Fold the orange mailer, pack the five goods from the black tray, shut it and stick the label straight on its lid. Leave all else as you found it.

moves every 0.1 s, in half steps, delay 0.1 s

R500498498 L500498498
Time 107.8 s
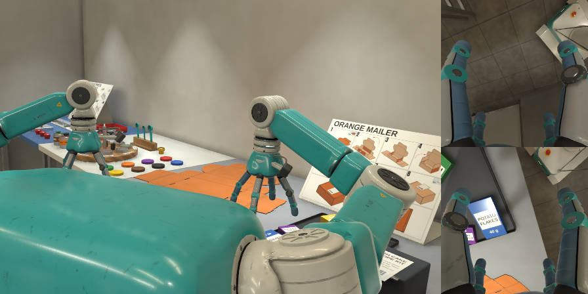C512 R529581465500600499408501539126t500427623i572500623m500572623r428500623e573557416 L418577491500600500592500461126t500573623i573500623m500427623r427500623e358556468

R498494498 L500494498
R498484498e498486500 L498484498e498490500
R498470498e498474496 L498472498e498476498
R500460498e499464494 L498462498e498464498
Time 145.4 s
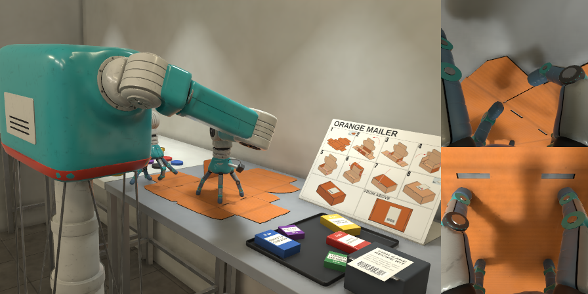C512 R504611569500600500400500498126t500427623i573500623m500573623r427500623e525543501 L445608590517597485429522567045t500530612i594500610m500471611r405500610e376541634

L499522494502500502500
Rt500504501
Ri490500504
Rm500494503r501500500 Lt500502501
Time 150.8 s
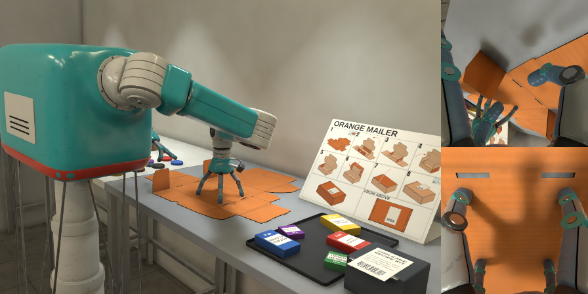C512 R504611569500600499400500498126t500428623i573500623m500573623r427500623e525543501 L445595599535587466437549560045t500530611i595500610m500471611r405500610e359532638

L509536579520500522500
Rt500503501m500494502 L510536569518500520500
L509534557515500515500
L508534543513500511500
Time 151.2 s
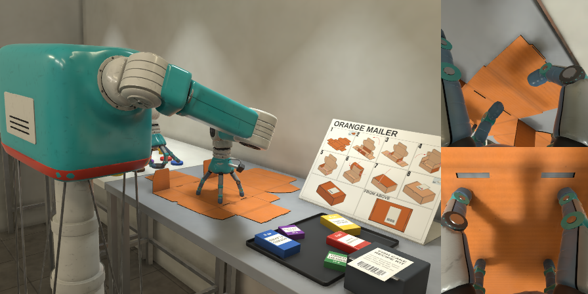C512 R504611569500600499400500498126t500428623i573500623m500573623r427500623e525543501 L445603616522595479431531566045t500530611i595500610m500471611r405500610e366531638

L507534531509500509500
Rm500494503 L507534517506500505500
L505530508504500502500
L502518502
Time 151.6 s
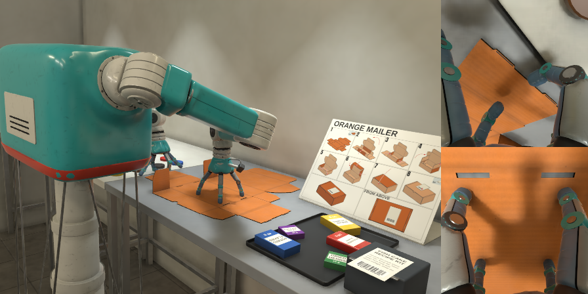C512 R504611569500600499400500498126t500427623i573500623m500573623r427500623e525543501 L447610623515598485430522568045t500530611i595500610m500471611r405500610e371534637

hold
Rt500503502 L500506498t500502502
Lt500503503
Rt500504502 L502504496
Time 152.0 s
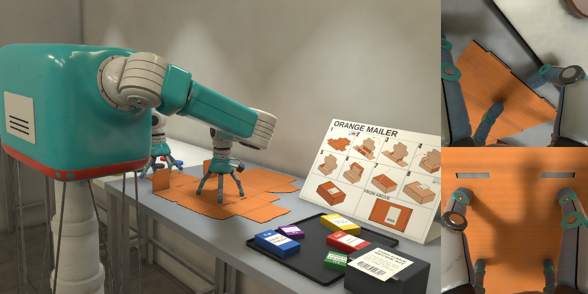C512 R504611569500600499400500498126t500427623i573500623m500573623r427500623e525543501 L447612623515598487429520568044t500528609i595500610m500471611r405500610e372535636

L505502492494498495500
L507498487493498493500t500503503
L507500485e502500500
L507502487492500495500
